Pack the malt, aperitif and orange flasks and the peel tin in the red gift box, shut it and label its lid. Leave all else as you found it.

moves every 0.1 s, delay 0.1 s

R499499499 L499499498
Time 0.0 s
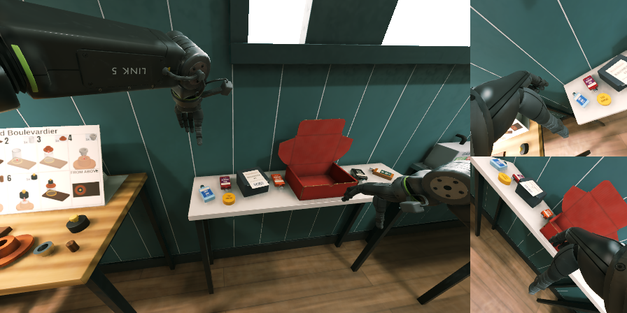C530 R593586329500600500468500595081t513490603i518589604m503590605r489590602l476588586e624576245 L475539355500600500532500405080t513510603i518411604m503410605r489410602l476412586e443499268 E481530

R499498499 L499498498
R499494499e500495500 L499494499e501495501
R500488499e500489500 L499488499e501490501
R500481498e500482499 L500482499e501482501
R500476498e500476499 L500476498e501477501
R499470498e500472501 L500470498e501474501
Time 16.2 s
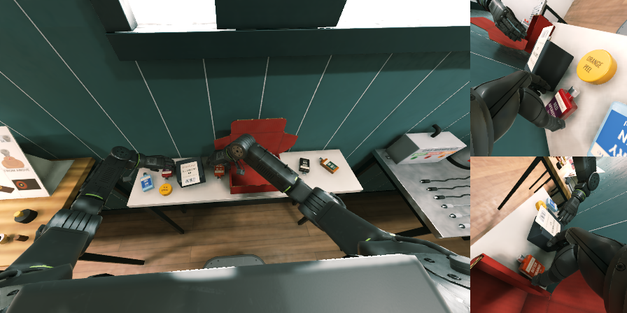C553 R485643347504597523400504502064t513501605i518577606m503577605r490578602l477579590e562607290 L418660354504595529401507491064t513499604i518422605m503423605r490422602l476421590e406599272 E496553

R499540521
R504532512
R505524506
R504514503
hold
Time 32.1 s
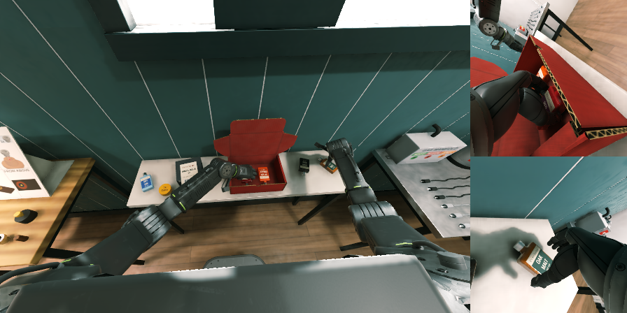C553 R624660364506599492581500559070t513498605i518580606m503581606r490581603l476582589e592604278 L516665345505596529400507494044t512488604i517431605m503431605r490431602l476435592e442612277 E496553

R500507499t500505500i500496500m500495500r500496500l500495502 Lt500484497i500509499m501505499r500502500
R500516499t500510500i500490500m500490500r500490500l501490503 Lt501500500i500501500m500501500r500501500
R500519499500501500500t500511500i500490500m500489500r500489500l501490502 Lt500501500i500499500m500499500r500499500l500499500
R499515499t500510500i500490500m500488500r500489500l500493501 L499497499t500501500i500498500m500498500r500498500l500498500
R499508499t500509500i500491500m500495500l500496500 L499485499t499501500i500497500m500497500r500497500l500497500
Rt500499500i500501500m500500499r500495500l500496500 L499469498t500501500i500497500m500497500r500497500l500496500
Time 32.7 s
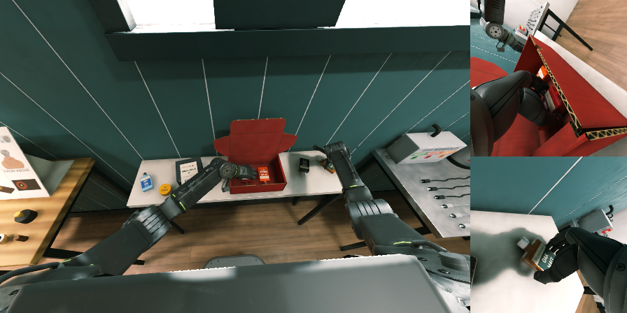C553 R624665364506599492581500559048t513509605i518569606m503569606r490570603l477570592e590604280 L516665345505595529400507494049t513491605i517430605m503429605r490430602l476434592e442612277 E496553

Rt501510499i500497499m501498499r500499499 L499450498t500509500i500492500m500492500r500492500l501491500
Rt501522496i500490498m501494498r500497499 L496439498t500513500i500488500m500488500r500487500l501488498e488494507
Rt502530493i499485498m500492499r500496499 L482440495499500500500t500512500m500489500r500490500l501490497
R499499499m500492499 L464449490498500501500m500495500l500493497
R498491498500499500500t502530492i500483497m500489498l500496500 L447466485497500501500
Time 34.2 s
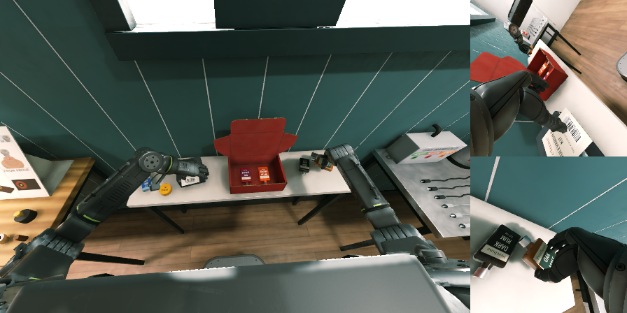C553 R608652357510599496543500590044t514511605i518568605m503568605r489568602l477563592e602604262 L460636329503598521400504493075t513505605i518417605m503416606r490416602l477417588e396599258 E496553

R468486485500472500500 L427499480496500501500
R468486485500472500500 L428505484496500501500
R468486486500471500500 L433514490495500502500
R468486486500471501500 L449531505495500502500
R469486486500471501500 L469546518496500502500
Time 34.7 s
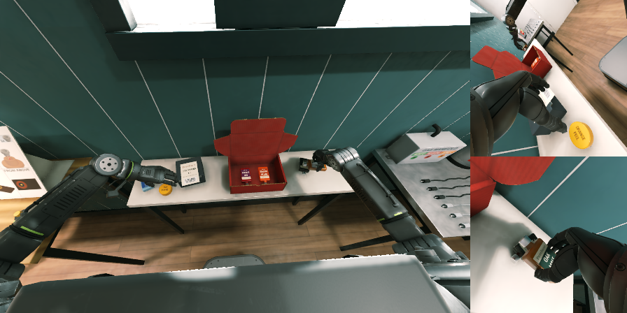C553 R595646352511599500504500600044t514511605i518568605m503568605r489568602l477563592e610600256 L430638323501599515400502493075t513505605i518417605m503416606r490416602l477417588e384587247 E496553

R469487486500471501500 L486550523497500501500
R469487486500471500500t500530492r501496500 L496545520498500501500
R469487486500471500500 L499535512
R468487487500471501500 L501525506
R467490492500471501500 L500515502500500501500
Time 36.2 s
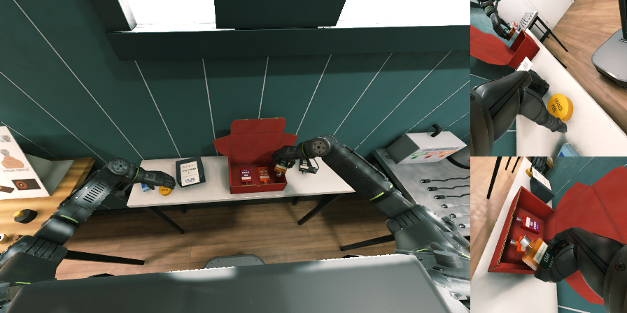C553 R553639347504599509407500536044t513511605i518568605m503568605r490568602l477563592e608595272 L422659330499599510400500493075t513505605i518417605m503416606r490416602l477417588e393596256 E496553

R465498504501472501500e475500532
R469498504501475501500e480494530
R475498503501480500500e485491527
R484498501500487500500e490492518
Re495496510
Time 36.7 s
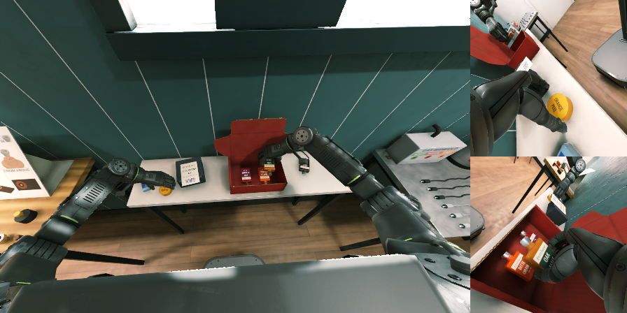C553 R539639349500599511400500499044t513511605i518568605m503568605r490568602l477563592e599594284 L422660330500599510400500493075t513505605i518417605m503416606r490416602l477417588e394596256 E496553

R498499499
hold
hold
hold
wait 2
R502500499 L501499500
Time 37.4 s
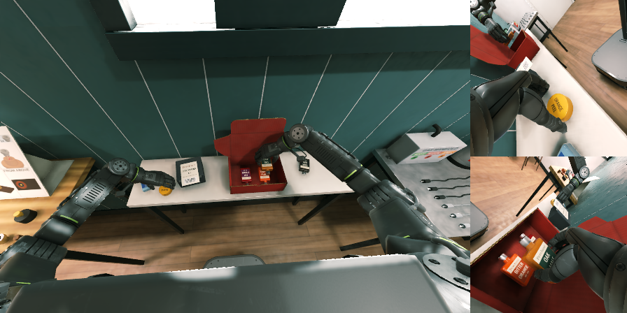C553 R537639350499599510400500494044t513511605i518568605m503568605r490568602l477563592e598593286 L422659330500599510400500493075t513505605i518417605m503416606r490416602l477417588e393596256 E496553

hold
hold
hold
hold
R501514499
R502530500
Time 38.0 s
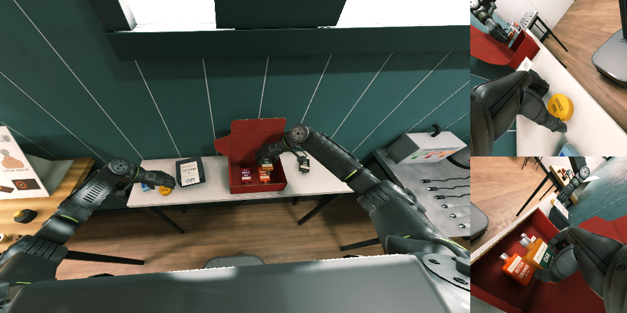C553 R537640350499599510400500494044t513511605i518568605m503568605r490568602l477563592e598594286 L422659330500599510400500493075t513505605i518417605m503416606r490416602l477417588e394596256 E496553

R502545500
R502550501
R502543499
R501530499
R501516498
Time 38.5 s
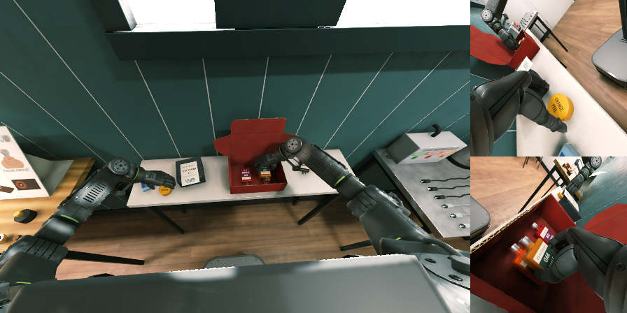C553 R538657350499599510400500493044t513511605i518568605m503568605r490568602l477563592e593598285 L422659330500599510400500493075t513505605i518417605m503416606r490416602l477417588e394596256 E496553

hold
hold
R500500499
hold
hold
Rt499516497i500491499m500495499r500498500 L500508499t500495500i500506500m500505500r500506500l500505502
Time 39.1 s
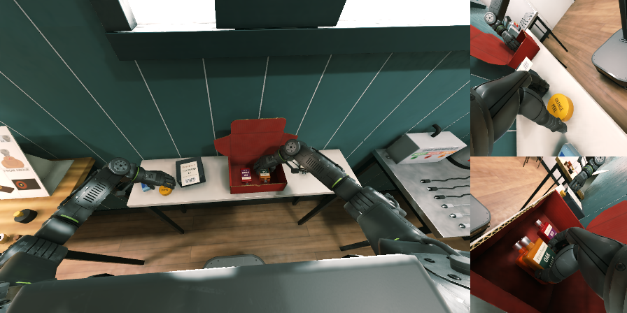C553 R538659350499599510400500494044t513511605i518568605m503568605r490568602l477563592e592600285 L422659330500599510400500493075t513505605i518417605m503416606r490416602l477417588e394596256 E496553

Rt500501500i500500501m500499500r500500501 L500516499t500489500i500511500m500510500r500511500l500510503
Rt500499500i500501500m500501500r500501500l500501500 L500520500t500489500i500511500m500511500r500512500l500511503
R501498499t500499500i500502500m500502500r500502500l500502500 L500516500t500490500i500511500m500512500r500512500l500512501
R501486499t500499500i500502500m500502500r500503499l500503500 L500510500t500490500i500511500m500512500r500511500
R502471498t500498500i500503500m500503500r500503500l500504500 Lt500500499i500499500m500505500r500505500
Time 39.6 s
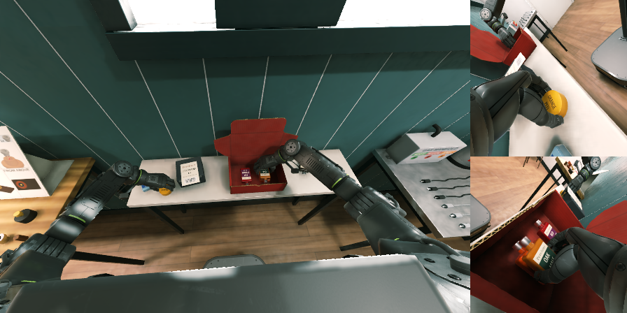C553 R538659350499599510400500494049t513508604i518570606m503570605r490571602l477565592e592599285 L422665331500599510400501493049t513493605i518431606m503430606r490433602l478435593e396599257 E496553

R505455492500504502500t500492500i500507500m500508500r500508500l500513499 Lt500491499i500504499m500501499r500502500l499498499
R510447484500509504500t500492500i500508500m500508500r500508500l500513498 Lt501478497i500510499m500503499
R519455472501516508500i500504500m500505500r500504500 Lt502469494i500515498m500507498
R527468461501522511500t499498500m500501500 L500498499i499515498r500504499
R532480453501525513500e554476439 L501490499t502470493i499519497m501512498r500505499l500503500
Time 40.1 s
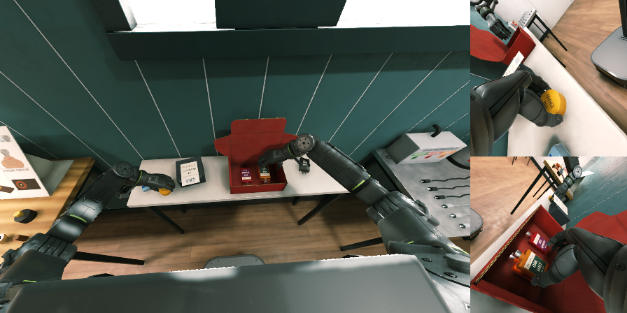C553 R542642345495599512400495505065t513500605i518578606m503578605r490578602l477576591e602595279 L422666331500599510400500494047t513490604i518431605m503429605r489434602l477434592e397599257 E496553

R533485451501527514500t500501500 L501479499
R533487450501527514500t500501500 L500461499
R531488451501527513500 L500449499t501469493i499518497e479475496
R524490460501522511500 L502452499e480475498
R517493470501516508500 L505464500
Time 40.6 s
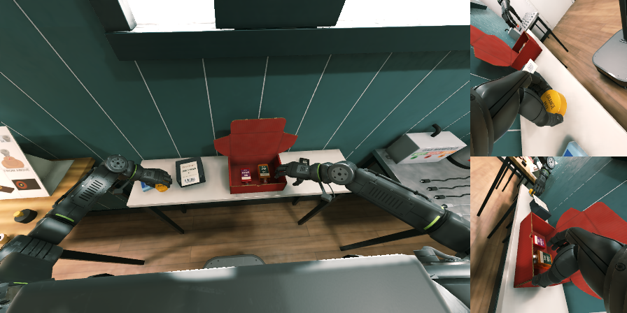C553 R555636326483597518412476542064t513501605i518577606m503578605r490578602l478576591e623580254 L422653331499599511400500493047t513491605i518432605m503430605r489435602l477436592e392595256 E496553

R513495479500511507500 L506474501
R511496482500510506500 L507478502e494489502
R511496482500510505500e507467496 L507479501e492487503
R510496482500509505500e505475492 L510480501e494488504
R510496481500509505500e503488482 L520485503e500495508
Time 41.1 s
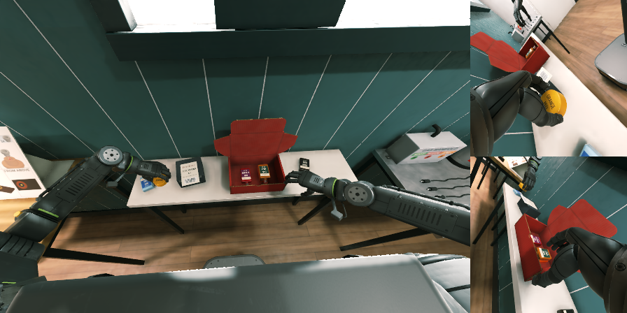C553 R560634317477595523424468556064t513501605i518577606m503578605r490578602l478576591e630562248 L424642331499599510400500493047t513491605i518432605m503430605r489435602l477437592e387588256 E496553

R510496482501509504500e501500471 L531490506
R513497481500510504500e499505463 L540494508
R513496483500509503500e497508461 L549496510
R511497485500508503500e495510464 L557498512
R507498490e497506475 L562498513
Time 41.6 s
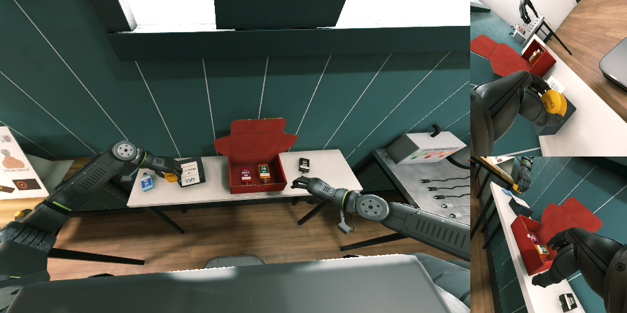C553 R564633310474593526434464565064t513501605i518577606m503578605r490578602l478576591e630561237 L439639335499599510400500493047t513491605i518432605m503430605r489435602l477437592e390589262 E496553

L565499514
L565499514
L565499514
L565498514
L563498513
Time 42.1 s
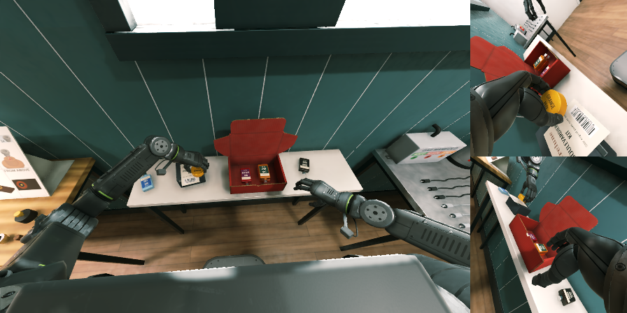C553 R565632309474593527436463567064t513501605i518577606m503578605r490578602l478576591e629562231 L466639341499600510400500493047t513491605i518432605m503430605r489435602l477437592e402596273 E496553

L556498511t500469492r501504500
L544499509
L527499505
L513499502
hold
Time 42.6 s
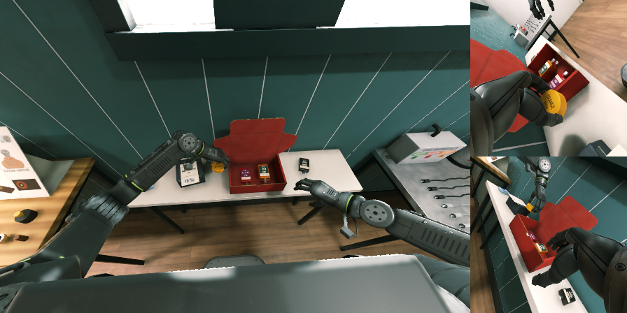C553 R565633308474593527436463567064t513501605i518577606m503578605r490578602l478576591e629562230 L485639345499599510400500493047t513491604i518432605m503430605r490435602l477437592e416599283 E496553

hold
hold
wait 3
R498499499 L498500498
hold
L498500499
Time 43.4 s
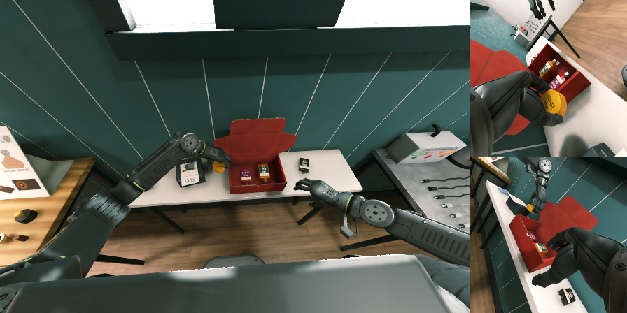C553 R565632308474593527436463567064t513501605i518577606m503578605r490578602l478576591e629562231 L486639345499599510400500493047t513491604i518432605m503430605r490435602l477437592e417599283 E496553

hold
hold
L499499499
hold
B500496500
B500485500
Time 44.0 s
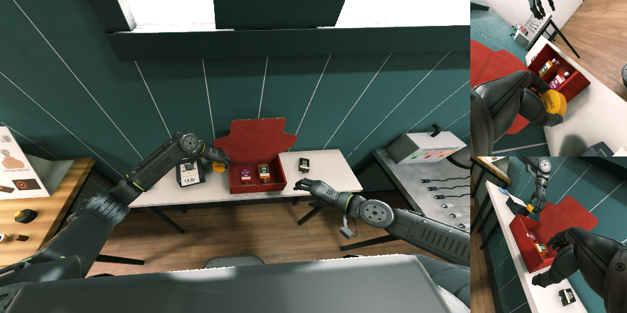C553 R565632308474593527436463567064t513501605i518577606m503578605r490578602l478576591e629562231 L485639345499599510400500493047t513491604i518432605m503430605r490435602l477437592e417599283 E496553

R501499499 B501470501
B502458502
B502451502
B502450501
B501455501
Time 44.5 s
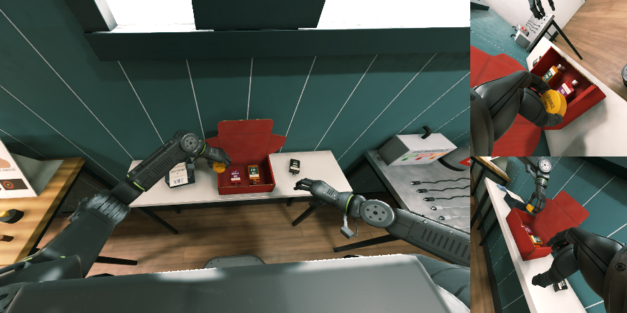C553 R565632309474593527436463567064t513501605i518577606m503578605r490578602l478576591e630562231 L486639345500599510400500493047t513491604i518432605m503430605r490435602l477437592e418599283 E496553

B501466501
B501480500
hold
hold
hold
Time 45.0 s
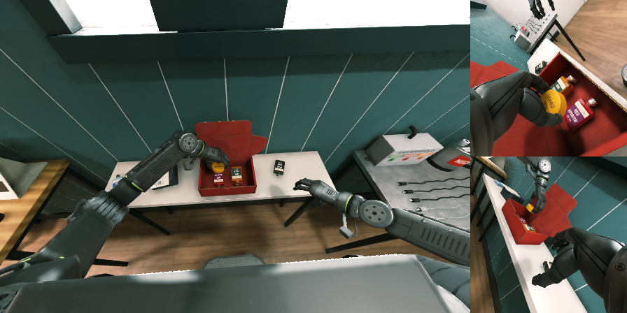C553 R564633308474593527436462567064t513501605i518577606m503578605r490578602l478576591e628561232 L484639345499599510400500493047t513491604i518432605m503430605r490435602l477437592e415599283 E496553

hold
Lt501469493i498518497r501505499
hold
hold
hold
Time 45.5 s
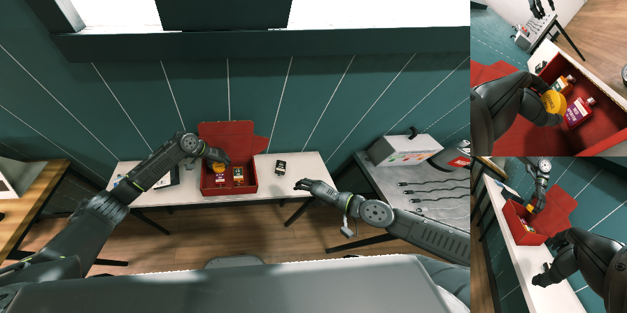C553 R565632309474593527436463567064t513501605i518577606m503578605r490578602l478576591e629562231 L485639345499599510400500493047t513491604i517432605m503430605r490435602l477437592e417599283 E496553

hold
L498514497
L498530496
L498545495500501500500
L497550495
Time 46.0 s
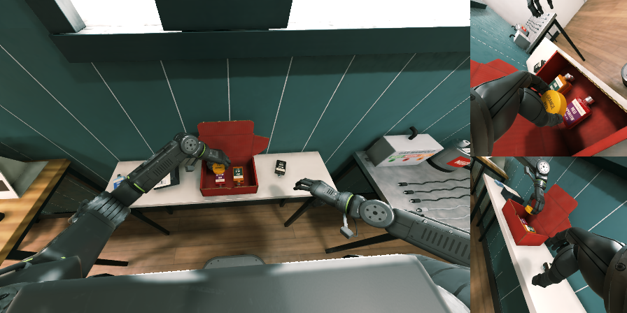C553 R565632308474593527436463567064t513501605i518577606m503578605r490578602l478576591e629562231 L485643345499599510400500493047t513491604i517432605m503430605r490435602l477437592e418600282 E496553

L497543496
L498531497
L499517498
hold
hold
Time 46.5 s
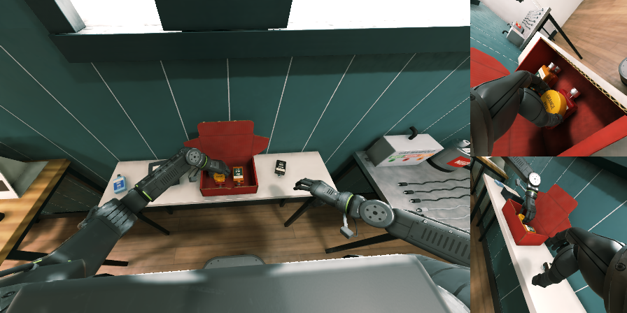C553 R565632308474593527436463567064t513501605i518577606m503578605r490578602l478576591e629562231 L484659344500599510400500494047t513491604i517432605m503430605r490435602l477437592e421605279 E496553

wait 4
L500499500
hold
hold
hold
Lt500476496i499513498m501508499r500504499
Lt500492500i500505500m500503500r500501500
Lt500501500i500499500m500499500r500499500l500499500
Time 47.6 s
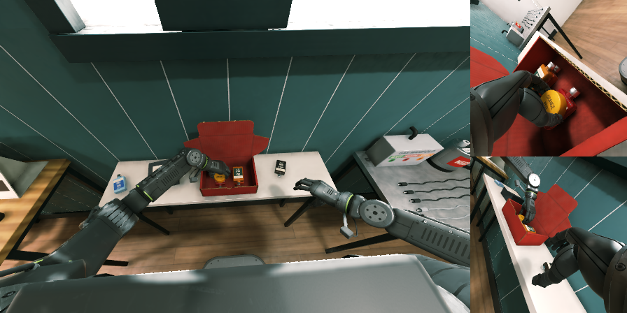C553 R565632308474593527436463567064t513501605i518577606m503578605r490578602l478576591e629562231 L485660344500599510400500494048t513492605i517432605m503430605r490435602l477437592e421605280 E496553

Li500498500r500498500l500498500
Lt500501500i500498500m500498500r500498500l500497500
Lt500501500i500498500m500497500r500497500l500497500
Lt500506499i500495500m500494500r500493500l500493500
Lt500506500i500493500m500493500r500490500l500488499
Lt500504500i500496500m500497500
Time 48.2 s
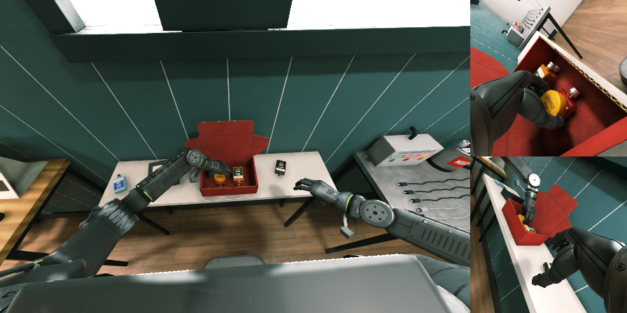C553 R565632308474593527436463567064t513501605i518577606m503578605r490578602l478576591e629562231 L485660344500599510400500494058t513497604i518426605m503425606r489429602l476429592e421605280 E496553

Lt500501500
Lt500499500
Lt500499500
L499497499
L499484499
L499467499
L499448499500499499500
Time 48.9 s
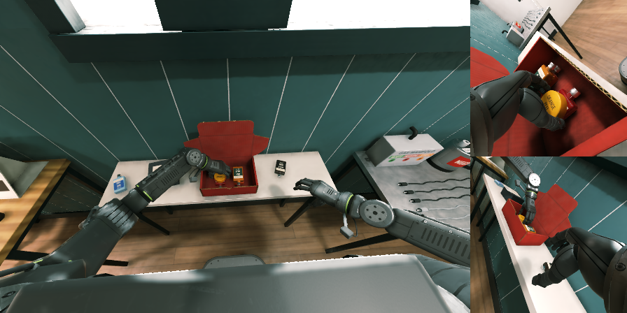C553 R565632308474593527436463567064t513501605i518577606m503578605r490578602l478576591e629562231 L485658344500599510400500494062t513499604i518424605m503423606r489423602l476422591e421605280 E496553

L498435499501497498500
L497435499501491494500
L495441499502483489500
L495454499502477484500
L495464499502474482500
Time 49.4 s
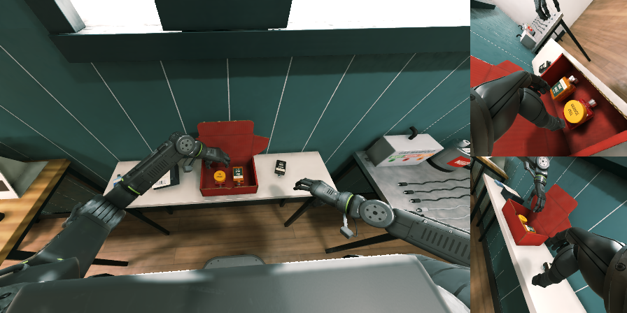C553 R565632308474593527436463567064t513501605i518577606m503578605r490578602l478576591e629562231 L484635344504599512401506485062t513499604i518424605m503423606r489423602l476422591e414600280 E496553

L495471499502473481500
L494474499503472481500
L495474499503471481500
L495474499503471481500
L495475499503472481500
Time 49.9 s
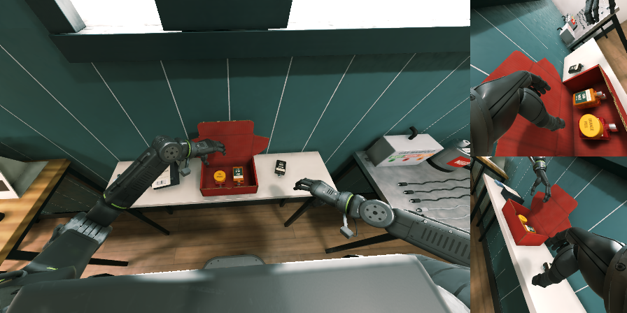C553 R565632309474593527436463567064t513501605i518577606m503578605r490578602l478576591e629562231 L483621344523595521419530450062t513499604i518424605m503423606r489423602l476422591e408604269 E496553

L496475499503472481500
L496475499504472481500
L496475499504472481500
L496475499504472481500
L496475499503471481500
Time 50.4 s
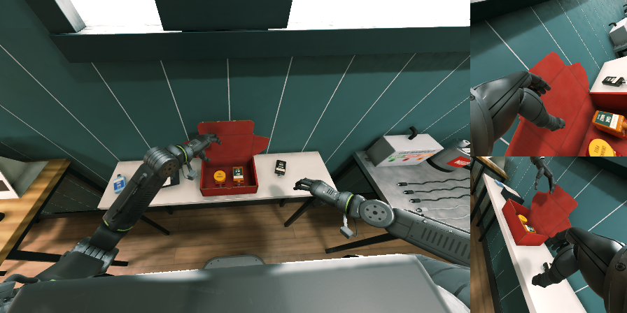C553 R565632309474593527436463567064t513501605i518577606m503578605r490578602l478576591e629562231 L482611345536586537455551426062t513499604i518424605m503423606r489423602l476422591e415613257 E496553

L496476499503471482500
L495476499503471482500e556519478
L496476499503471482500e550513484
L496476499503472482500e544508489
L497478499503476484500e538505494
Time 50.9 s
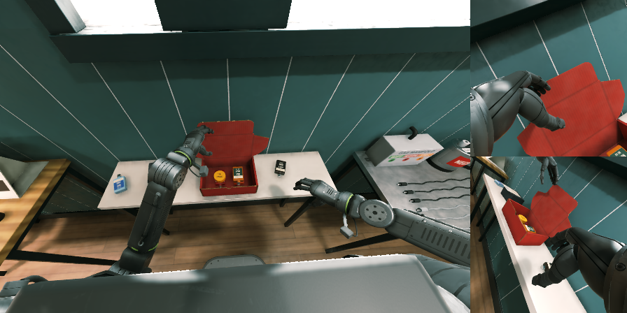C553 R565632309474593527436463567064t513501605i518577606m503578605r490578602l478576591e629562232 L481600346539574556503559420062t513499604i518424605m503423606r489423602l476422591e435623246 E496553

L497482499502480487500e530503497
L499487499502485490500e521501500
L499491499501489493500e514501501
hold
L499497499
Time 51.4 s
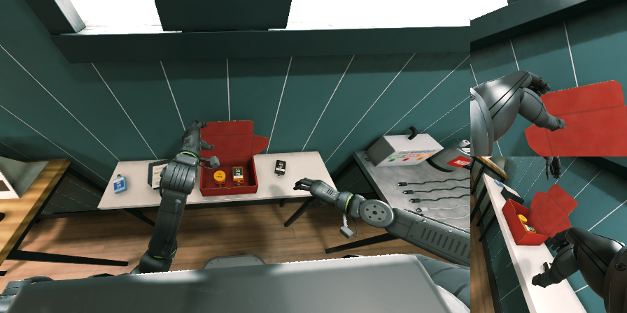C553 R565632309474593527436463567064t513501605i518577606m503578605r490578602l478576591e629562232 L480593346534565568535558427062t513499604i518424605m503423606r489423602l476422591e447624245 E496553

hold
hold
hold
R496496505505504502500t500505500i500496500m500494500r500495500l499494500 L499497505t500494500i500505500m500505500r500505500l501508501e493498510
R492493512509509505500t500511500i500490500m500489500r500490500l499489500 L499494512e486496521
R487490520515515508500t500512500i500490500m500488500r500489500l500488500 L498491520t500495500i500505500m500505500r500505500l500507501e481493532
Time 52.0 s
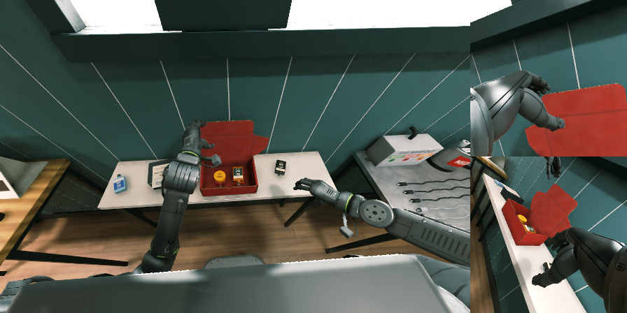C553 R565632309474592528437462567062t513502605i518576606m503577605r490577602l477575592e629562232 L480592347533565569538558428060t513497604i518425605m503424606r489424602l477424591e447624246 E496553

R485487525519519510500t500511500i500490500m500488500r500488500l500496500e496521510 L497490526t500495500i500505500m500505500r500505500l500505500e486492535
R484486528522522511500t500509500m500495500r500495500l500496500e488542496 L497493531t500495500i500505500m500505500r500505500l500505500e493492532
R483485529523523512500t500503500i500494500m500495500r500495500e477562483 L497497532t500495500i500505500m500505500r500505500l500504500e498492527
R481485529522523514500t500503500i500496500 L498505527t500496500i500505500m500505500r500505500l500504500e500494518
R480486529520521516500t500503499i500496499 L498513522t500496500i500505500m500506500r500505500l500504500e500497509
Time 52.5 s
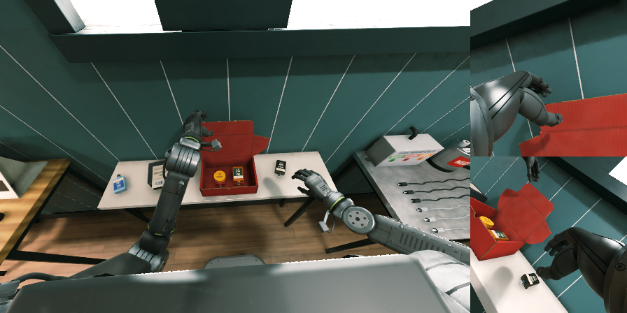C553 R559626322475575561465434567032t513517605i518562606m503561605r490562602l477562592e623579230 L479590359533565569537558427042t513488604i518434605m503433606r490433602l477435592e443621260 E496553

R482489529513516520500t500502500i500499500 L498517513t500496500i500505500m500506500r500505500l500504500
R487492528505510525500 L498518506t500496500i500505500m500506500r500505500l500505500
R494496525497503529500 L498515500t500496500i500505500m500506500r500505500l500505500
R499499521492499531500 L499512498t500496500i500505500m500506500r500505500l500505500
R501501519489496532500 Lt500496500i500506500m500506500r500505500l500505500
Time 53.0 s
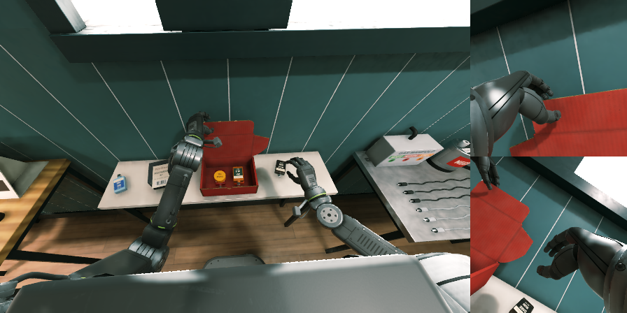C553 R554623333468559575498421561028t513519605i518560606m503560605r490561602l477562592e612597229 L479596364534565569538558427029t513483604i518441605m503442606r490440602l477442592e443621259 E496553

R501501518488495532500 L500504498t500496500i500506500m500506500r500505500l500505500
R501501519488494532500 L499501499t500495500i500506500m500506500r500505500l500505500
R501502519488494532500 Lt500495500i500506500m500506500r500505500l500504500
R501503518488495532500 Lt499500500i500506500m500506500r500505500l500500499
R501503518488495532500 Li500506500m500506500r500505500l500499500
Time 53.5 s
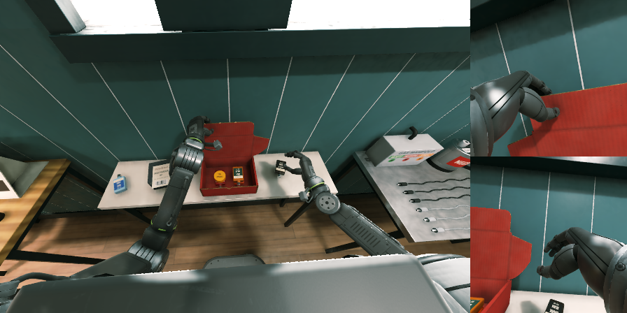C553 R553623342438548562527438574028t513519605i518560606m503560605r490561602l477562592e610601235 L479598363533565569537558427015t513478605i518450606m503451606r490448602l477448592e443621258 E496553

R501503518488495532500 Li500506500m500506500r500505500
R501502518488495532500 Lt500492498i500503498m500501498r500508500
R500503518488495532500 Lt501485497i499506497m501501498l500502500
R500503518488494532500 L499500498501500500500t501487497i499503497
R499503518488494532500 L499501493506503501500t501490498i500501499r500503499
